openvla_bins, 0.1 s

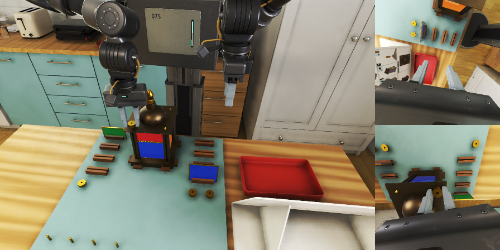R -172 -9 675, -1 78 63, -100 5 -8, 24. L 116 -80 621, -1 78 63, 10 -63 77, 46. Base. Camera 610, 1 -78 -63

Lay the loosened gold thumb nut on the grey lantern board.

128 128 128 128 128 128 35 128 128 128 128 128 128 106 128 128 128
